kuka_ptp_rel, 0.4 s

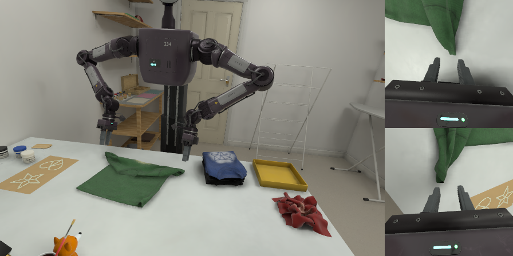R joints -12 75 -51 127 -5 -48 -5, 286 -255 79, 38 2 -92, 92 0 38, 35. L joints 43 68 -110 127 -3 -57 10, 283 202 79, 38 -2 -92, -92 -1 -38, 35. Torso joints 828. Base. Camera 1106 424 548, -91 -22 -34, -26 96 7

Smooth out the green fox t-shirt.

R: PTP_REL {A1 0.87, A2 1.08, A3 1.81, A4 1.75, A5 -6.82, A6 -1.32, A7 5.30}
L: PTP_REL {A1 0.10, A2 0.56, A3 4.44, A4 1.62, A5 -11.98, A6 -0.66, A7 8.80}
